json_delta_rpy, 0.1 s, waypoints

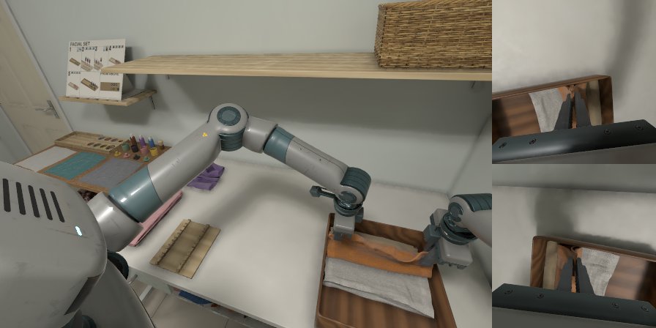R 765 -246 913, 22 11 -97, -87 -42 -25, 8. L 672 -29 920, 23 11 -97, 87 42 25, 8. Base. Camera 145 -215 1533, 55 63 -54, 73 -69 -7

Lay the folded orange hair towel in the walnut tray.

{"right": {"position": {"x": -14.1, "y": -6.8, "z": -12.2}, "rotation": {"roll": 0.2, "pitch": 0.0, "yaw": 0.2}, "grip": 0.04}, "left": {"position": {"x": -18.7, "y": -8.9, "z": -13.9}, "rotation": {"roll": -0.1, "pitch": 0.0, "yaw": 0.0}, "grip": 0.04}}
